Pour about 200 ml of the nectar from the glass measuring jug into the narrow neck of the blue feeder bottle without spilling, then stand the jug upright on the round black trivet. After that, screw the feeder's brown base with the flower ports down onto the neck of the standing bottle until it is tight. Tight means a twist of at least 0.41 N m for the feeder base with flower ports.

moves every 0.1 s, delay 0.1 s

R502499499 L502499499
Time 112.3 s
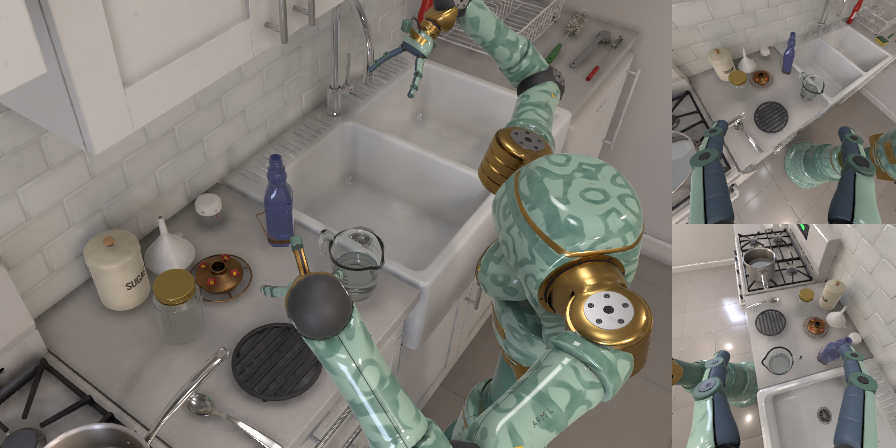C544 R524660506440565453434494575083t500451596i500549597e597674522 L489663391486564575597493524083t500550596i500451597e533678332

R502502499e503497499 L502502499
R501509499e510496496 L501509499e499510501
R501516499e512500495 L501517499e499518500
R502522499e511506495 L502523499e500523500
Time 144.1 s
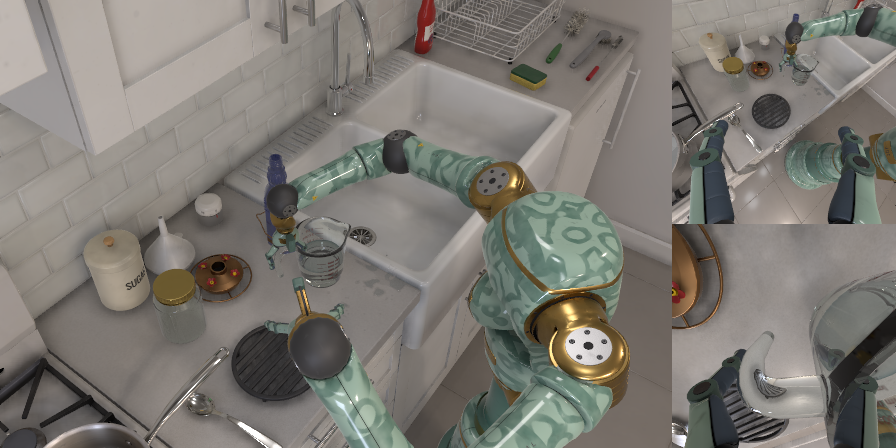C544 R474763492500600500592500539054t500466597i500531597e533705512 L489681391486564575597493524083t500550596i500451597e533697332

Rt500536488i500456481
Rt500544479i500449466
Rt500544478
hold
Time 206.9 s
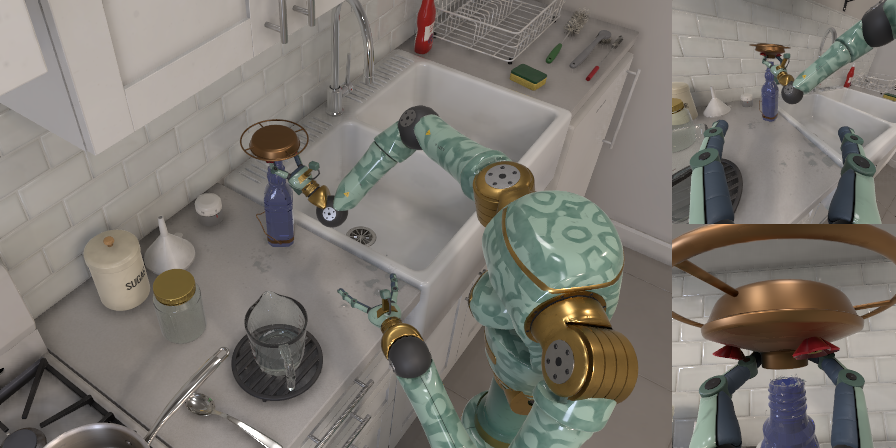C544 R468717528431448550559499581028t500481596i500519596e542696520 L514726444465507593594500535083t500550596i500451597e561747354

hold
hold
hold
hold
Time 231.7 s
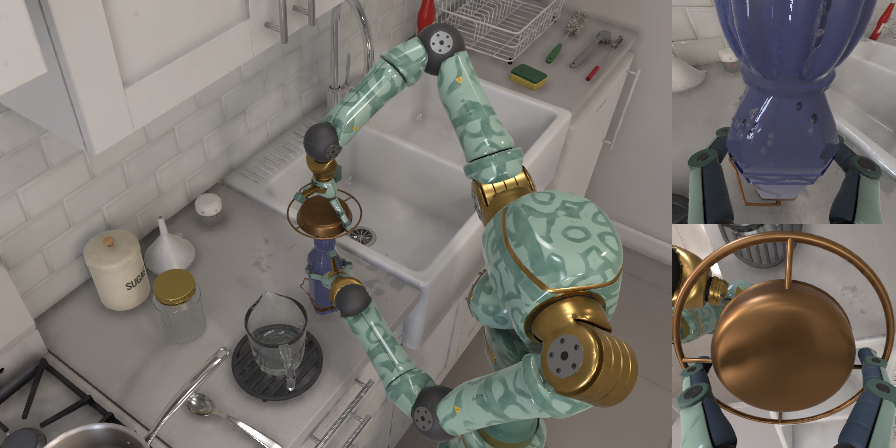C544 R495718479501600500441500581083t500440589i500560590e544645504 L495751479470537588595500532054t500532596i500467597e542739388

R502500499500550501500i500501500e499502501
R501499499500550500500e498501500
R501499499500550500500e498499498
R502500499500548500500e498500499 L501499499500500500500
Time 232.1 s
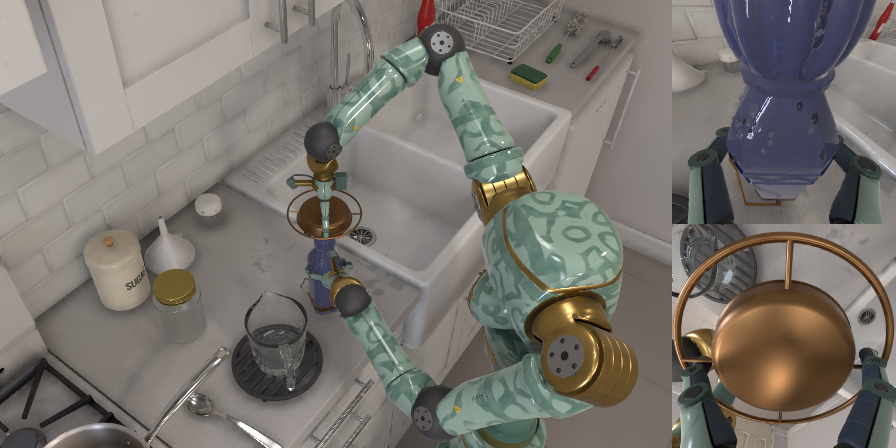C544 R494718479500600500503500600083t500440589i500561590e544645505 L495751479470537588595500532054t500532596i500466597e542739388

R502499499500536500500
R501499499500523500500t500499500e498502501
R501499499500518500500i500499500e499506504
R501499499500517500500
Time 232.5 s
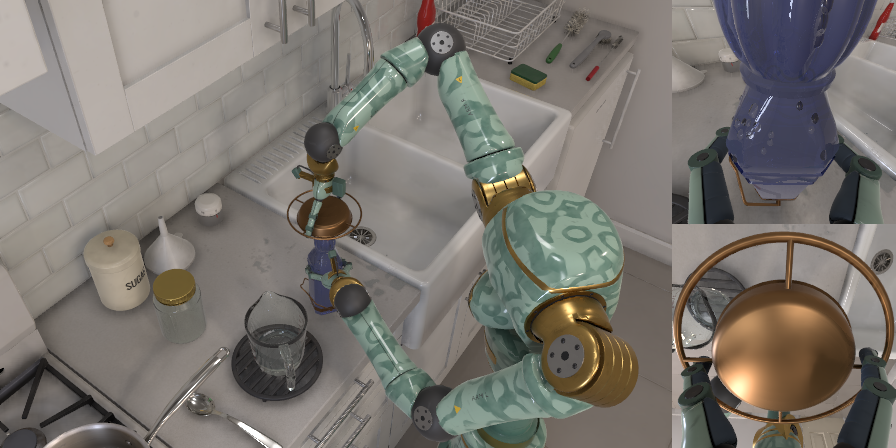C544 R495718479500600499550500587083t500439589i500561590e544645505 L495752479470538588595500532054t500532596i500467597e542739388

R501499499500517500500
R502499499501519500500e498498498
R502499499501530500500e499501500
R501500499500543500500t500501500e499501501
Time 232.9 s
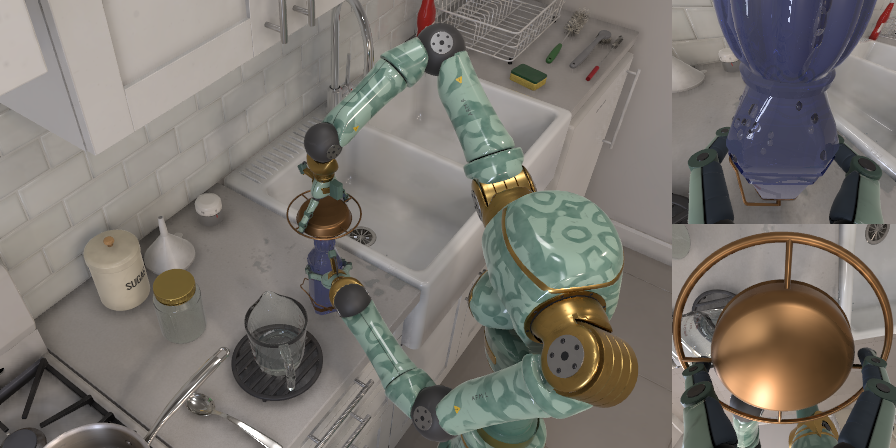C544 R495718479500600500578500562083t500439589i500560590e544645505 L495752479470538588595500532054t500532596i500467597e542739388

R501500499500549501500e499501500
R501499499500550500500e499501500
R502499499500550500500e499501500
R502500499500550500500e499500500
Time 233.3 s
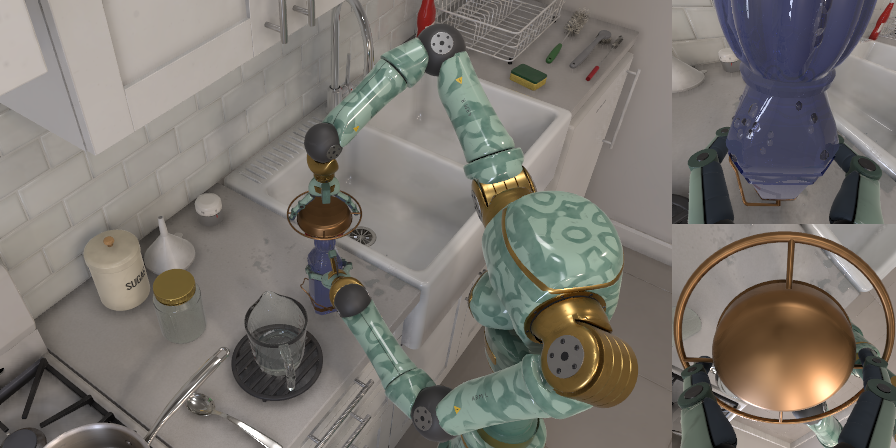C544 R495718479500600500600500502083t500440590i500560590e544645505 L495752479470538588595500532054t500532596i500467597e542739388

R501500499500550500500i500500501e498501500
R501499499500550500500t500500501e498501500
R502499499500550500500e499500500
R502499499500550500500e499501500
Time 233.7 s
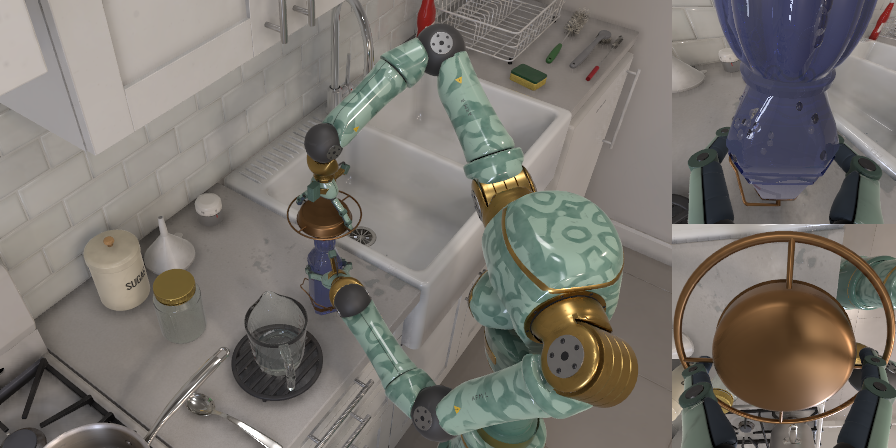C544 R495718479500600500567500426083t500439590i500561590e544645505 L495752479470538588595500532054t500532596i500467597e542739388

R501500499500550500500e498501500
R501500499500550500500e498499498
R502499499500550500500e498500499
R502499499500550500500i500499500
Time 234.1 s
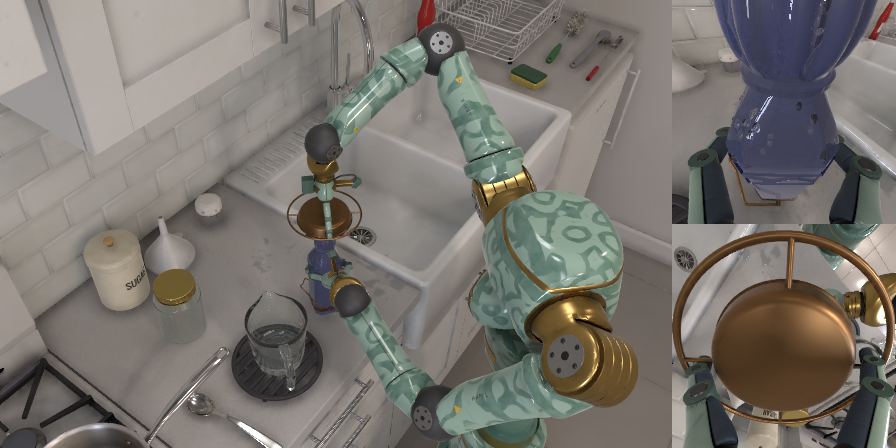C544 R495718479500600500508500400083t500439590i500561590e544645504 L495752479470538588595500532054t500532596i500467597e542739388

R501500499500550500500t500500499e497491489
R501500499500547500500
R502499499500529500500
R502499499500510500500
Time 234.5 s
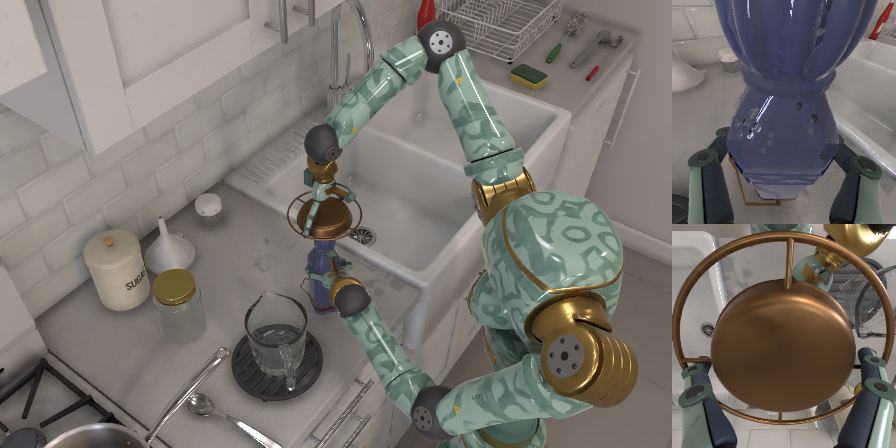C544 R495719479500600500442500418083t500439589i500560590e544641500 L495752479470538588595500532054t500532596i500467597e542739388

hold
hold
R502493499501497500500
R502487499501495500500
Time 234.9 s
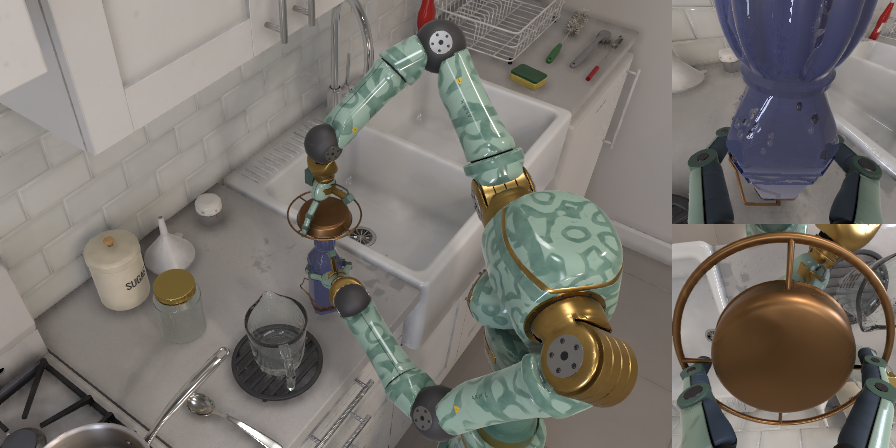C544 R495718479500600500440500420083t500439589i500560590e543641500 L495752479470538588595500532054t500532596i500466597e542739388

R502485499500496501500e506502506
R501486499500495500500e505506510
R501491499500480500500e502513514
R501497499500462500500
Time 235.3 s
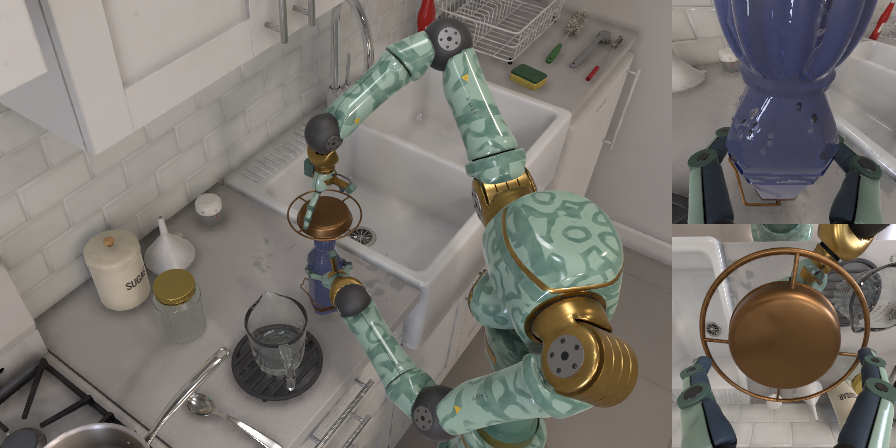C544 R495713479500600500449500414083t500439589i500560590e546641502 L495752479470538588595500532054t500532596i500466597e542739388

R501499499500453500500
R501499499500452500500
R502499499500452500500
R502500499500451500500
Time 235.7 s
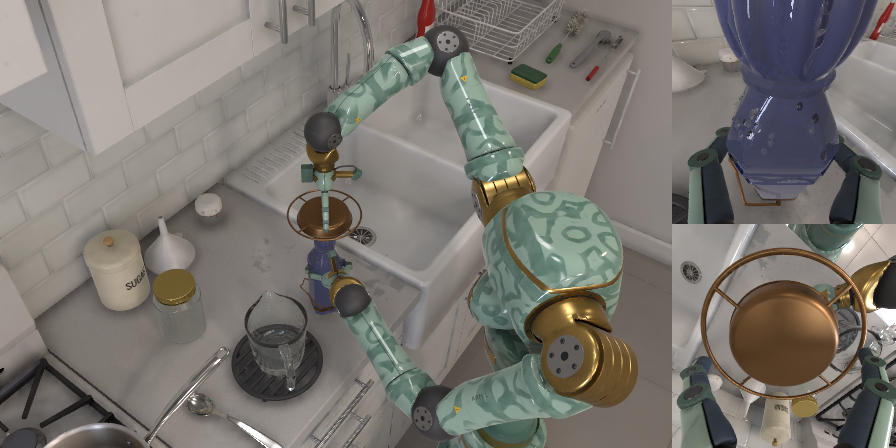C544 R495712479500600500525500403083t500439589i500560590e547649509 L495752479470538588595500532054t500532596i500466597e542739388

R502500499500451500500
R501499499500452500500
R501499499500452500500
R502499499500452500500
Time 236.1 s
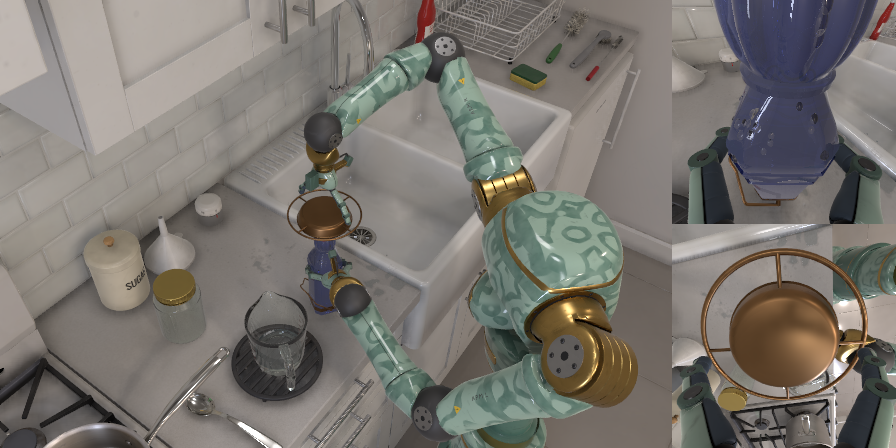C544 R495713479500600500584499445083t500439589i500560590e546654512 L495752479470538588595500532054t500532596i500466597e542739388

R502499499500452501500
R502499499500451501500
R501499499500451500500
R501499498500452500500
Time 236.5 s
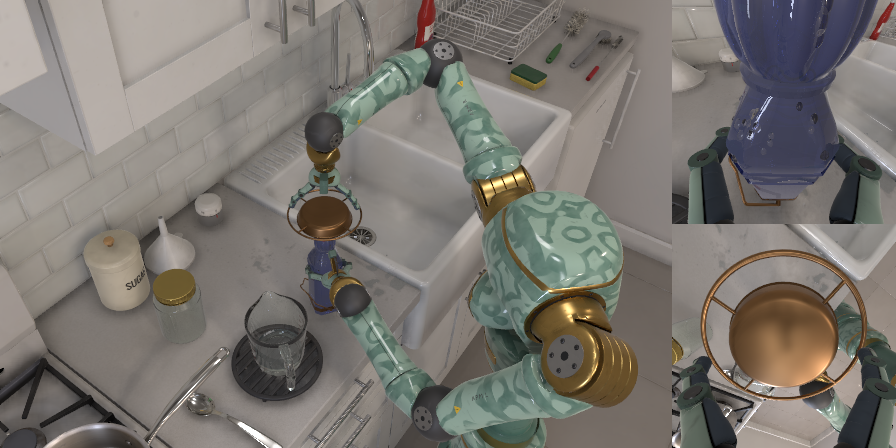C544 R495713479500600500600500507083t500439589i500560590e546657514 L495752479470538588595500532054t500532596i500466597e542739388

R502499499500452500500
R502499499500452500500
R501499499500452500500
R501499499500451500500
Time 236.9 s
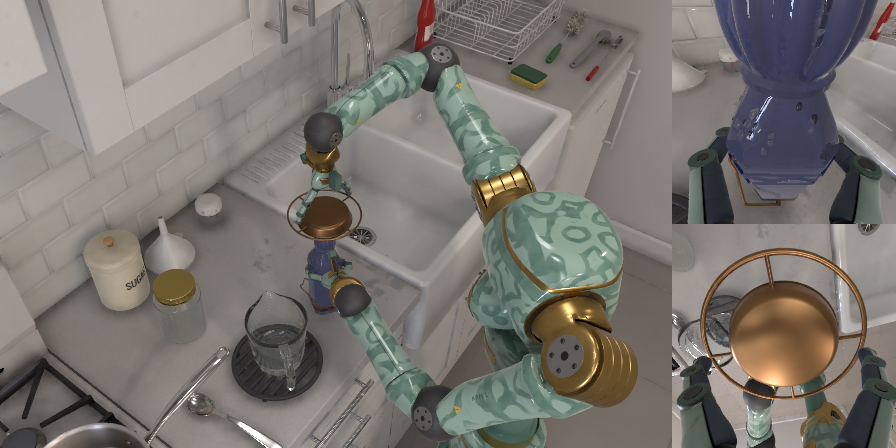C544 R495713479501600500570500572083t500439589i500560590e545660516 L495752479470538588595500532054t500532596i500466597e542739388

R502499499500451501500
R502499499500452501500
R501499499500452500500
R501499499500451500500 Lt500463487i500552469
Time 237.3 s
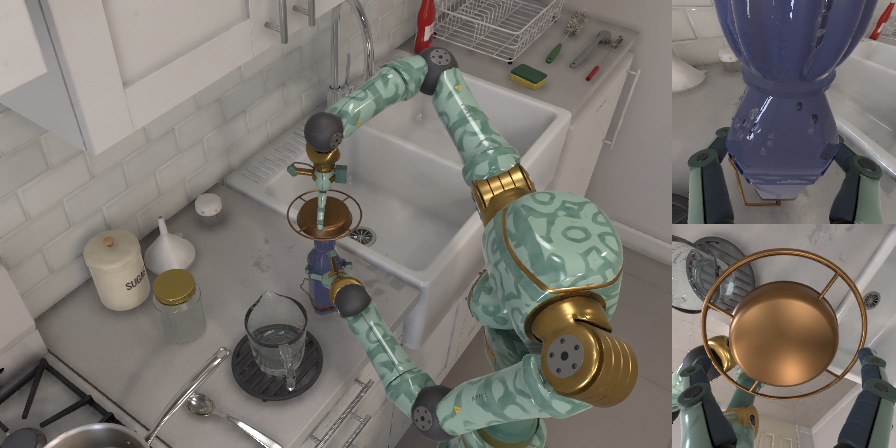C544 R494713479500600500494500600083t500439589i500560590e545663517 L495752479470538588595500532054t500532596i500466597e542739388

R502499499500451500500
R502499499500452500500
R501499499500452500500
R501501499500455500500
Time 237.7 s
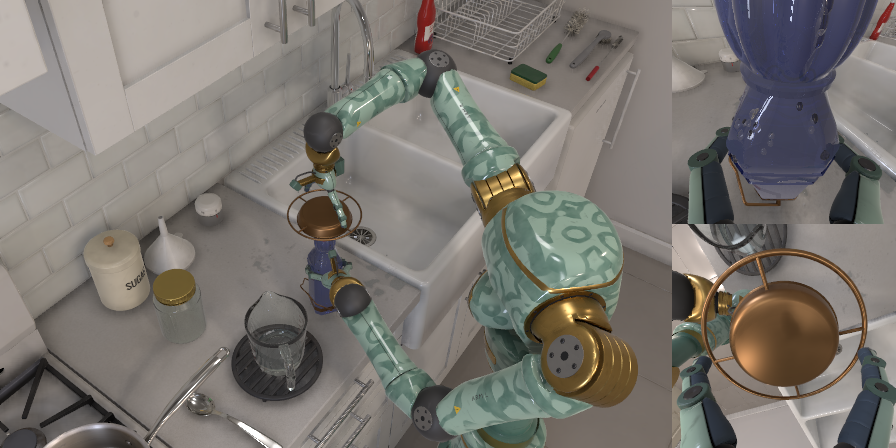C544 R495713479501600500428500570083t500439589i500560590e545664517 L495752479470538588595500532054t500532596i500467597e542739388

R502505499500472500500
R502509499500490500500
R502511499
R502510499
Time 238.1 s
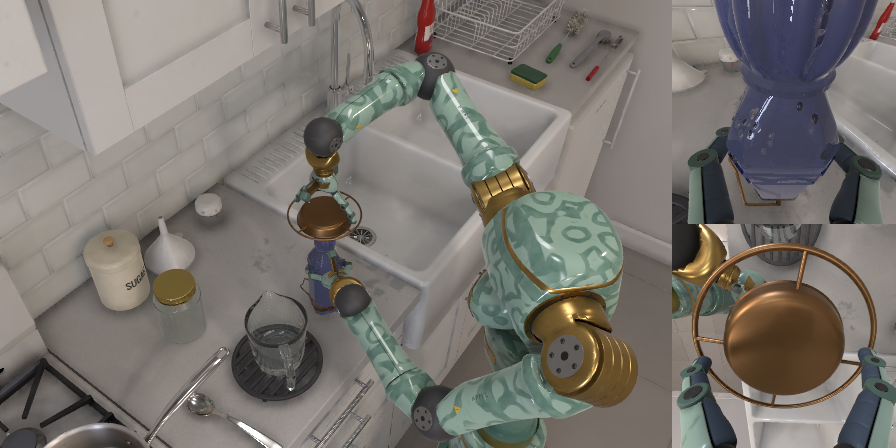C544 R495716479501600500413501549083t500439589i500560590e544666517 L495752479470538588595500532054t500532596i500467597e542739388

R501506499
R501503499
R502501499
R502500499
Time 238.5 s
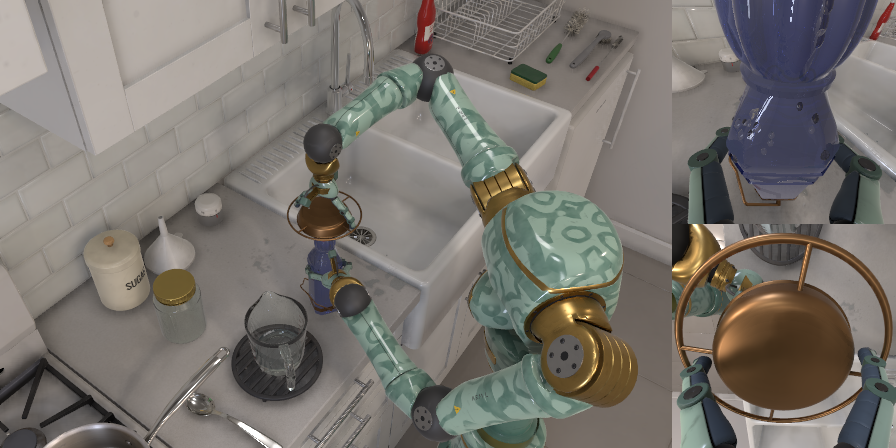C544 R495718479501600500413501549083t500439589i500560590e544667517 L495752479470538588595500532054t500532596i500467597e542739388

hold
hold
R501499499500521501500e500502501
R502499499500542501500
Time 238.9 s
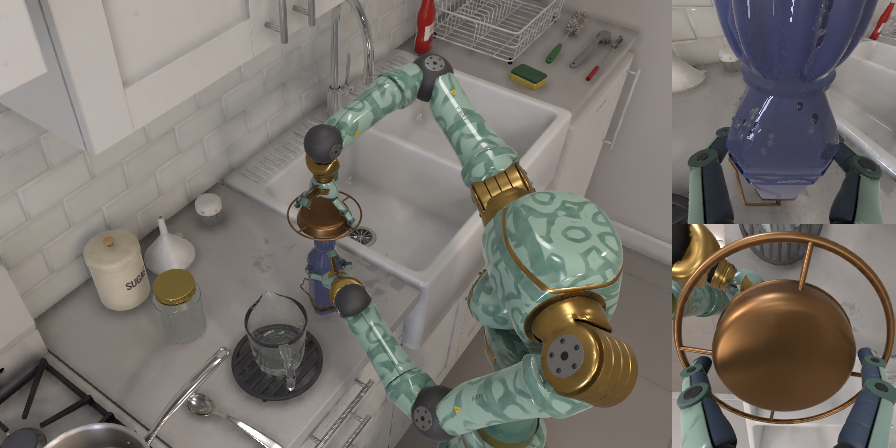C544 R495719479501600500415500553083t500439589i500560590e544667517 L495752479470538588595500532054t500532596i500467597e542739388

R502500499500548500500
R501500499500549500500
R501499499500549500500t500500501
R502499499500547500500e499499499
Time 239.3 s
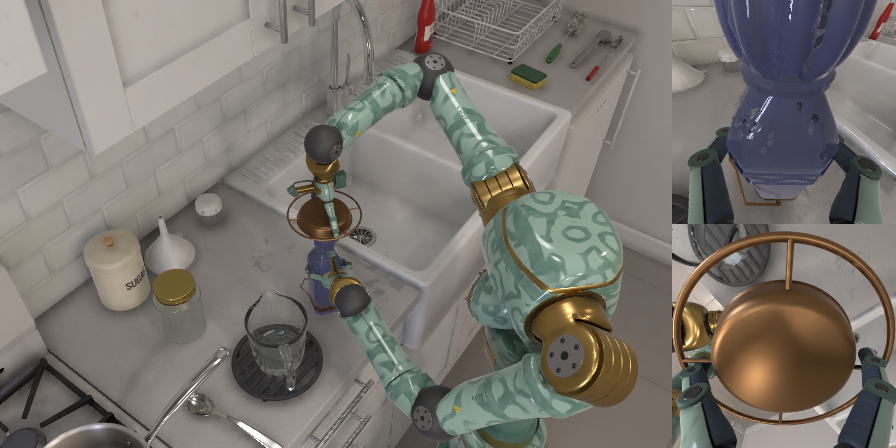C544 R495719479500600500481500598083t500439589i500560590e544665517 L495752479470538588595500532054t500532596i500467597e542739388

R502499499500536500500
R501499499500523500500
R501499499500517500500t500501500
R502500499500516500500
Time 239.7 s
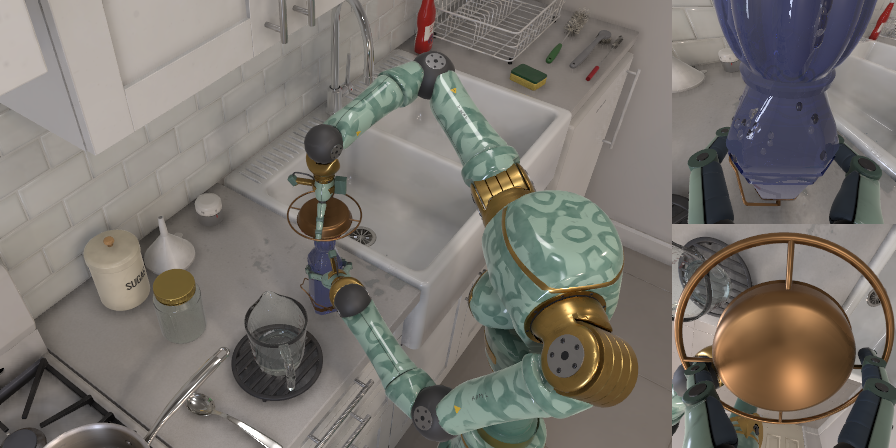C544 R495719479500600499520500598083t500439590i500560590e544665517 L495752479470538588595500532054t500532596i500467597e542739388

R502500499501516500500i500501500
R501499499501517500500
R501499499500517500500
R501499499500516500500i500499500
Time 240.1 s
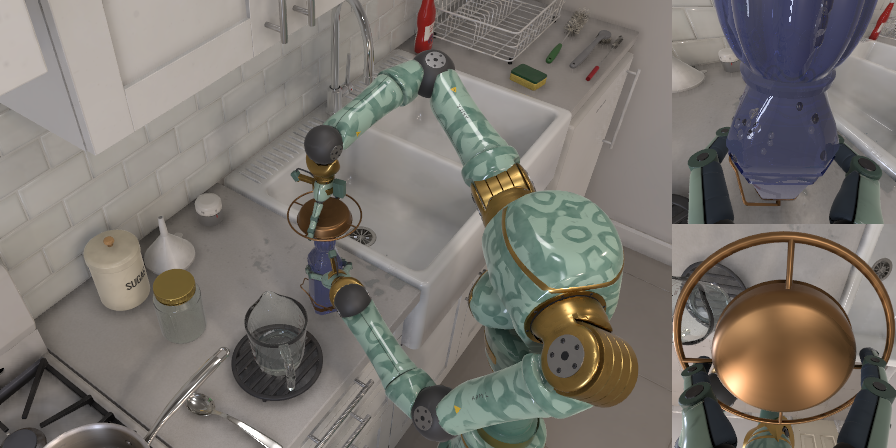C544 R495719479500600500544500590083t500439589i500561590e544664517 L495752479470538588595500532054t500532596i500467597e542739388

R502499499500516500500
R502499499500516500500
R501499499500516500500
R501499499500519500500
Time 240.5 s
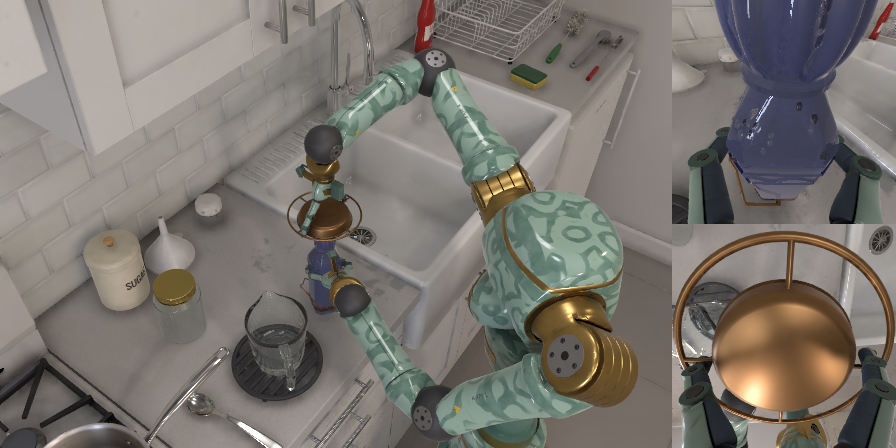C544 R495719479500600500564500577083t500439590i500560590e544663516 L495752479470538588595500532054t500532596i500467597e542739388

R502499499500530500500
R502499499500542500500
R501499499500548500500e499496498
R501500499501549500500
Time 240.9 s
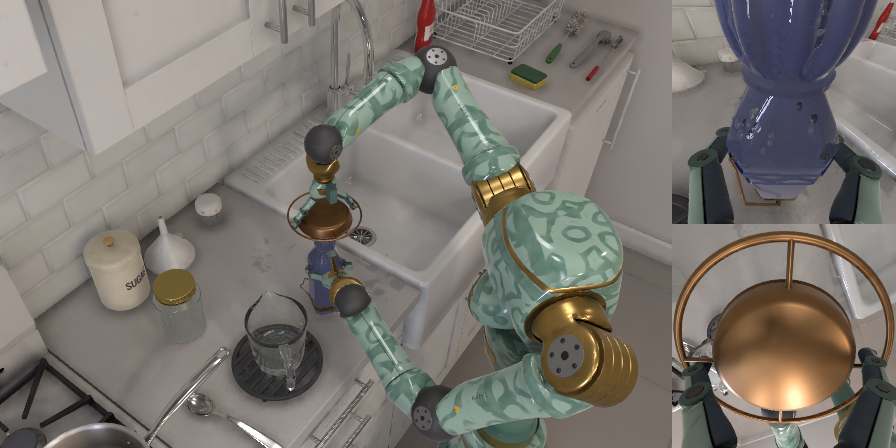C544 R495719479500600499594500535083t500440590i500560590e544661516 L495752479470538588595500532054t500532596i500467597e542739388

R502500499501549500500
R502499499500550500500
R501499499500550501500
R501500499500549500500
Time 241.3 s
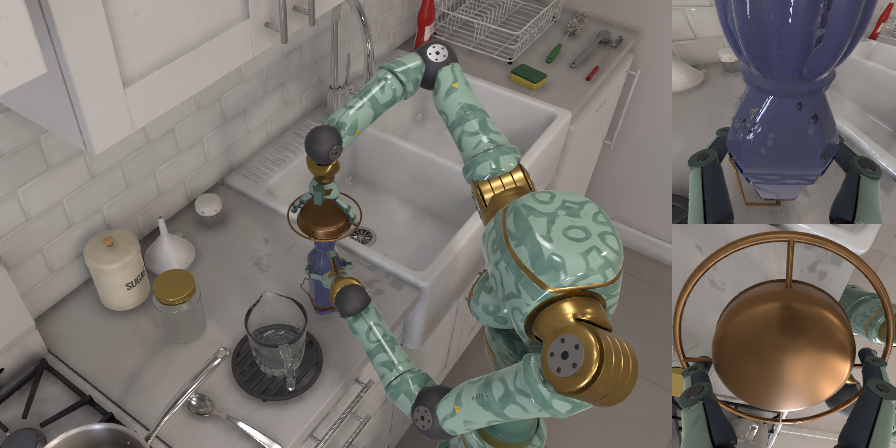C544 R495719479500600500589500454083t500440590i500560590e544657514 L495752479470538588595500532054t500532596i500467597e542739388

R502499499500549500500e499494496
R502499499500549500500
R502500499500549500500
R501499499500549500500
